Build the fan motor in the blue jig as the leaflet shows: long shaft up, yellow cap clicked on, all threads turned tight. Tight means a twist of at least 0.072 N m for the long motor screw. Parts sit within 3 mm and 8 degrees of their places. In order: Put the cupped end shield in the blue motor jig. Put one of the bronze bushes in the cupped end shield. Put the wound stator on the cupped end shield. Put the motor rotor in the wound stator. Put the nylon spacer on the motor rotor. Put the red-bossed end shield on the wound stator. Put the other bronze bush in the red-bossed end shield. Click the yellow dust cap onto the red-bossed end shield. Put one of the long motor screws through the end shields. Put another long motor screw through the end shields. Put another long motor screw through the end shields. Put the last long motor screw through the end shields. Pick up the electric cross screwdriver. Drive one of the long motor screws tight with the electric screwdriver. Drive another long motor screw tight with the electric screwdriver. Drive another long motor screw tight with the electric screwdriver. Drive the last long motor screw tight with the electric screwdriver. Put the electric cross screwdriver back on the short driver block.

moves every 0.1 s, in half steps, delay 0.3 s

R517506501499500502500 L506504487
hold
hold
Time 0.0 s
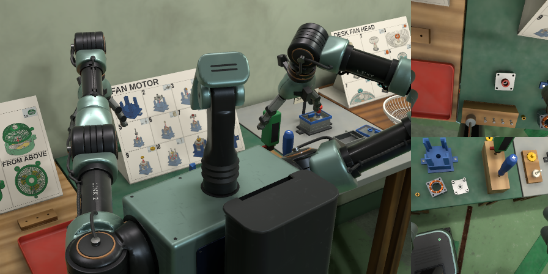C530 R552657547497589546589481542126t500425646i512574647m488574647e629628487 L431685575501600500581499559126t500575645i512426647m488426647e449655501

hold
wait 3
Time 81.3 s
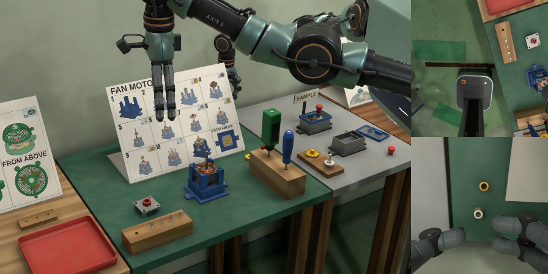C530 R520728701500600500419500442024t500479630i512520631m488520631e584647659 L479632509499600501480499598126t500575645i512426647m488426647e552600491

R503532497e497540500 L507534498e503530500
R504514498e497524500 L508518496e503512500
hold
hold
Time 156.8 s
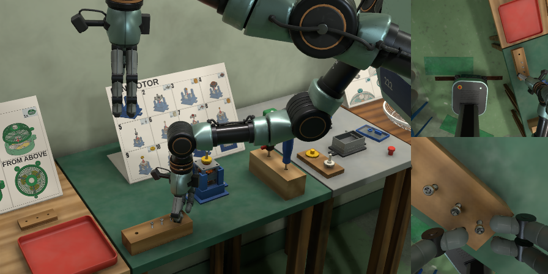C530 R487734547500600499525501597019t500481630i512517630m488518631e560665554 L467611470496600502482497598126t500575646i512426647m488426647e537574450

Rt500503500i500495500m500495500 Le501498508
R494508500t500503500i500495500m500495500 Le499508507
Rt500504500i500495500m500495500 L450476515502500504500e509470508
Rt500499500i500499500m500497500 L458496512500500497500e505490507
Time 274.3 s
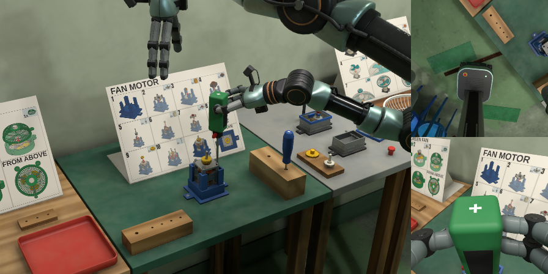C530 R511673591416539537541502591036t500472629i512525630m488525630e632671551 L483610514502600499521501598126t500575645i512426647m488426647e539569465

hold
Rt500515494m500488496
hold
R496518502
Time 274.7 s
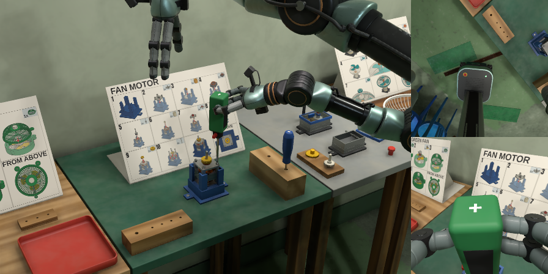C530 R511673591415538537541502591036t500472629i512525630m488525630e632671551 L483610514502600499521501598126t500575645i512426647m488426647e539569465

hold
hold
hold
R497518500
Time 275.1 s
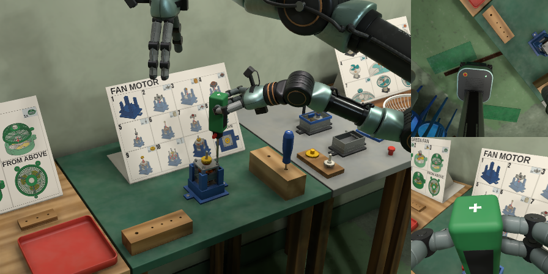C530 R511674591415538537541502591036t500472629i512525630m488525630e631671551 L483610514502600499521501598126t500575645i512426647m488426647e539569465

hold
R497518500
hold
hold
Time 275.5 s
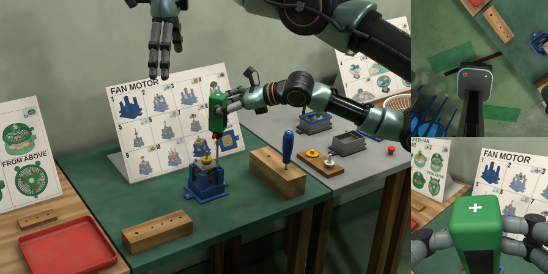C530 R511674591415538537541502591036t500472629i512525630m488525630e632671551 L483610514502600499521501598126t500575645i512426647m488426647e539569465

R496520502
hold
hold
hold
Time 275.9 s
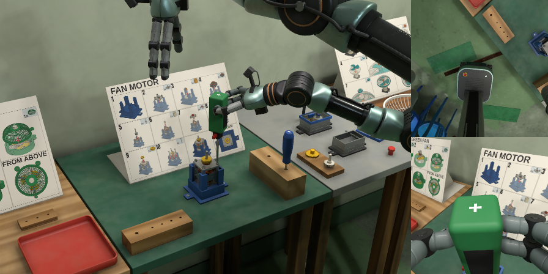C530 R511674591415538537541502591036t500472629i512525630m488525630e632671551 L483610514502600499521501598126t500575645i512426647m488426647e539569465

R497520500
hold
hold
hold
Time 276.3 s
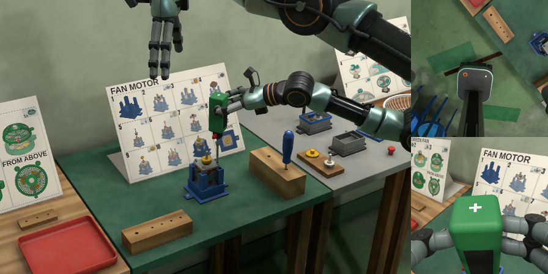C530 R511674591415538537541502591036t500472629i512525630m488525630e632671551 L483610514502600499521501598126t500575645i512426647m488426647e539569465

hold
hold
hold
hold
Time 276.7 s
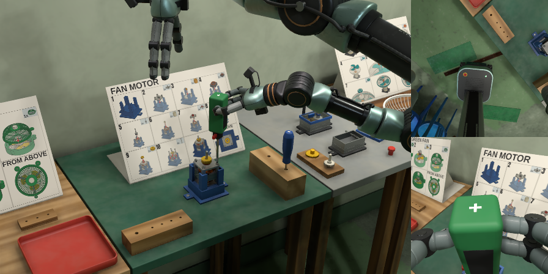C530 R511674591415538537541502591036t500472629i512525630m488525630e632671551 L483610514502600499521501598126t500575645i512426647m488426647e539569465

hold
hold
hold
hold
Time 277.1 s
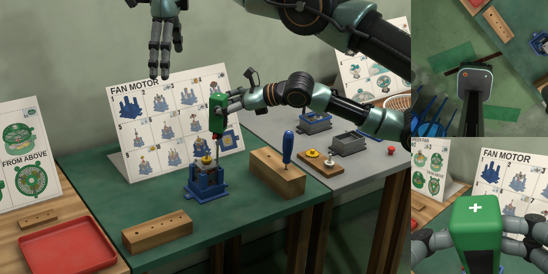C530 R511674591415538537541502591036t500472629i512525630m488525630e632671551 L483610514502600499521501598126t500575645i512426647m488426647e539569465

hold
hold
hold
hold
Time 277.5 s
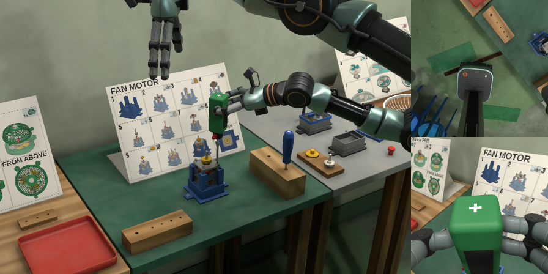C530 R511674591415538537541502591036t500472629i512525630m488525630e632671551 L483610514502600499521501598126t500575645i512426647m488426647e539569465

hold
hold
hold
hold
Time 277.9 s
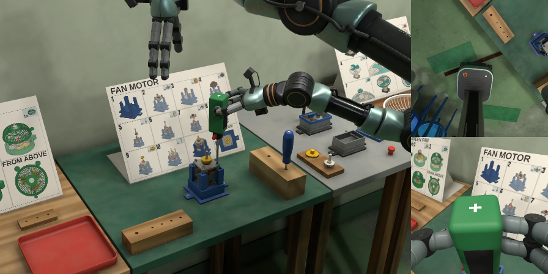C530 R511674591415538537541502591036t500472629i512525630m488525630e632671551 L483610514502600499521501598126t500575645i512426647m488426647e539569465

L488502505
R497518500
hold
hold
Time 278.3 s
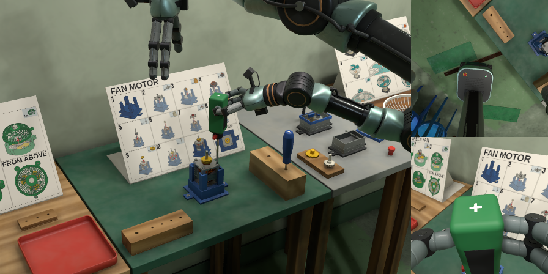C530 R511674591415538537540501592036t500472629i512525631m488526631e632671552 L483610514502600499521501598126t500575645i512426647m488426647e539570465

Rt500513496i500484492m500484493
hold
hold
R496512499
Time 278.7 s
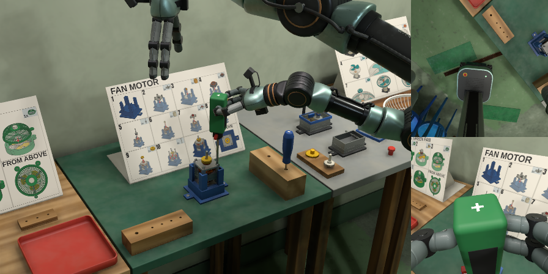C530 R511674591415538536539501592037t500473628i512526632m488528632e632671552 L483610514502600499521501598126t500575645i512426647m488426647e539570465

R496506499497504497500
R496506499497498497500
R496506499497490500500
R497506500497486500500 L489500504
R497504500499484502500
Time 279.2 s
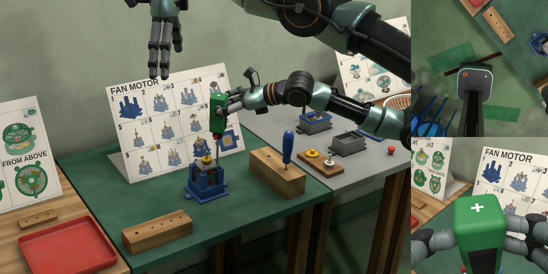C530 R511674591415539534538501593037t500472628i512526632m488527632e632670554 L483610514502600499521501598126t500575645i512426647m488426647e539570465

R497502500500490500500
R494498500
R490488502500506500500
R485480511500512500500
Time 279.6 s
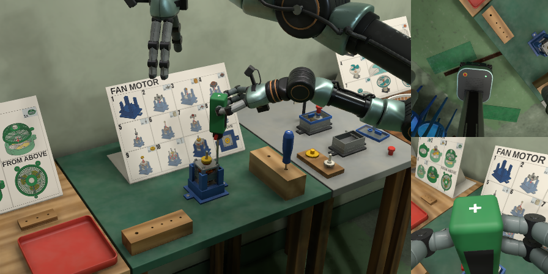C530 R511674591411539524527502596036t500471629i512524630m488525630e636668562 L483610514502600499521501598126t500575645i512426647m488426647e538571465

R478482526500516500500
R471490538502518501500
R471496538502516501500
R475498529500512500500
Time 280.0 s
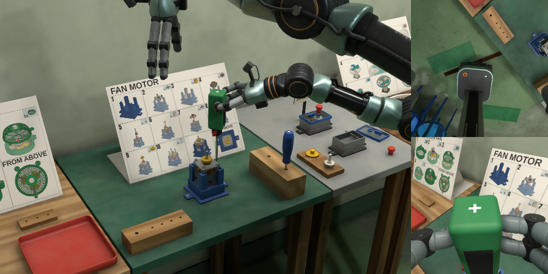C530 R509671594413540530533502594036t500471630i512524630m488525630e632668561 L482610514502600499521501598126t500575645i512426647m488426647e538571465

R484498515 Le521480515
R493500505
R498502499
hold
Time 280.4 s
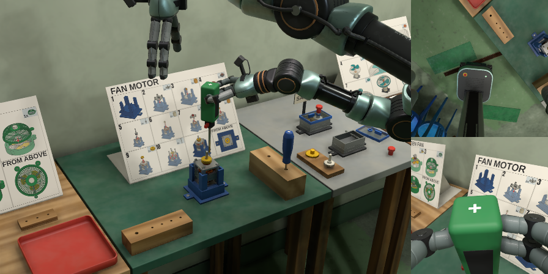C530 R505670601416539537541502591036t500471630i512524630m488525630e626668562 L482610515502600499521501598126t500575645i512426647m488426647e539570465

L494502498
hold
hold
R497508500
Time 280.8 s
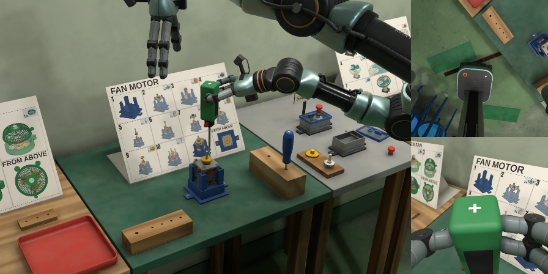C530 R505670601416539537541502591036t500471630i512524630m488525630e626668562 L482610515502600499521501598126t500575645i512426647m488426647e539570465

R498510499502500501500
R498512499
hold
R497508497
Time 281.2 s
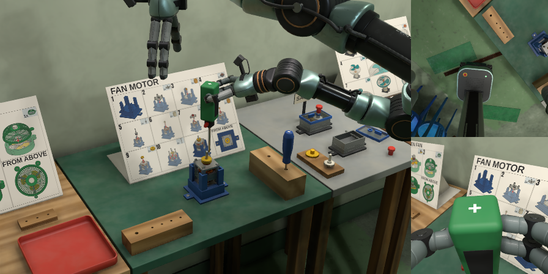C530 R505671601415539537540502591036t500471630i512524630m488525630e626668562 L482610514502600499521501598126t500575645i512426647m488426647e539570465

R497510497
R497516497
R497516500
R497516500
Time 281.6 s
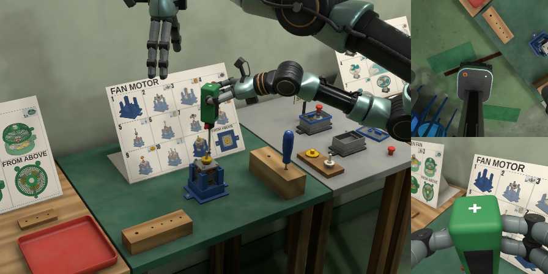C530 R505672601415539537540502591036t500471630i512524630m488525630e627668561 L482610514502600499521501598126t500575645i512426647m488426647e539570465

R497518500
R496518499
hold
R496518502t500515494i500488494m500488496
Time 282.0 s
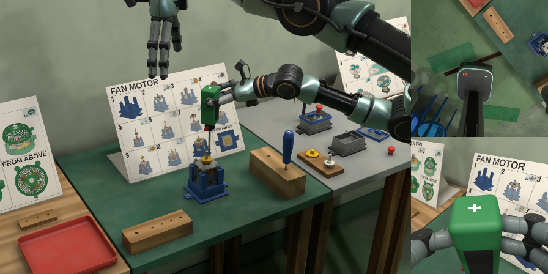C530 R505673601415538537540502592036t500471630i512524630m488525630e627668561 L483610514502600499521501598126t500575645i512426647m488426647e539570465

R495520503
hold
hold
hold
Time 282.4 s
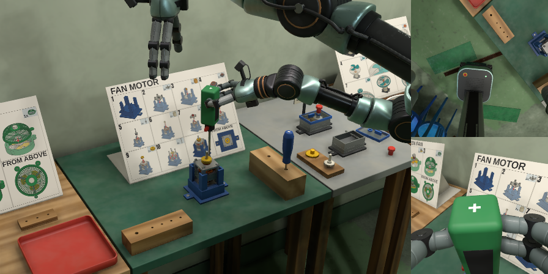C530 R505673600415538537540502592036t500471630i512524630m488525630e627668561 L483610514502600499521501598126t500575645i512426647m488426647e539570465

R497520500
hold
hold
hold
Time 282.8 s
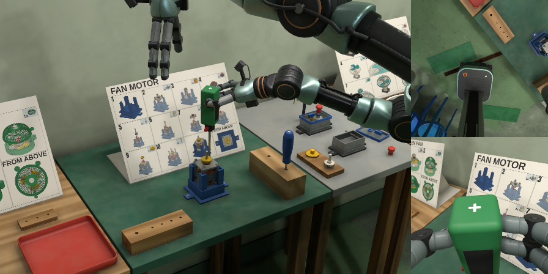C530 R505673600415538537540502592036t500471630i512524630m488525630e627668561 L483610514502600499521501598126t500575645i512426647m488426647e539570465

R496520502
hold
hold
hold
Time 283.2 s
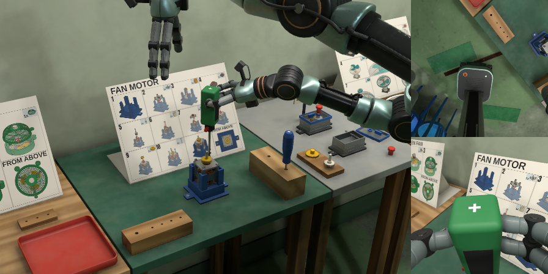C530 R505673600415538537540502592036t500471629i512524630m488525630e627668561 L483610514502600499521501598126t500575645i512426647m488426647e539570465

hold
R497522500
hold
hold
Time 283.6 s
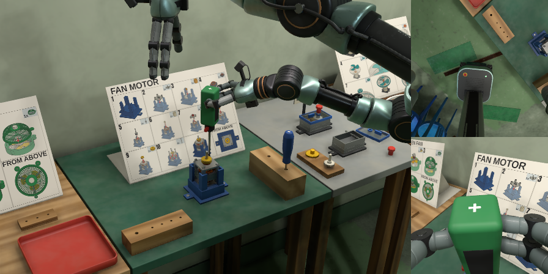C530 R505674600415538537540502592036t500471629i512524630m488525630e627668561 L483610514502600499521501598126t500575645i512426647m488426647e539570465

hold
R496520502
hold
hold
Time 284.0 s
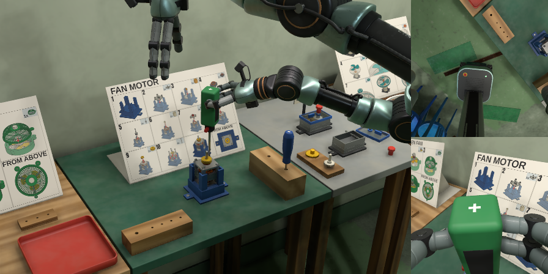C530 R505674600415538537540502592036t500471629i512524630m488525630e627668560 L483610514502600499521501598126t500575645i512426647m488426647e539570465

hold
hold
hold
hold
